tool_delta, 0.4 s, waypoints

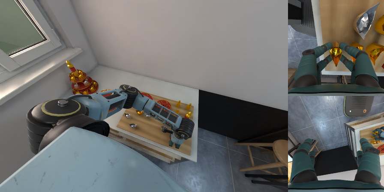R 442 335 -90, 0 100 1, -81 0 59, 112, tips 19 -66 131, 19 66 131, -19 66 131, -19 -66 131. L 185 650 155, 0 100 0, 31 0 95, 15, tips 19 15 131, 19 -16 130, -19 -15 131, -19 15 131. Base. Head 36 52. Camera 1455, 0 79 62, 100 0 0

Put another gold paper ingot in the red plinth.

R500500500t500500500i500500500m500500500r500500500 L547514447500500481498t500499499i500501500m500502499r500498499 B500500500 E500500
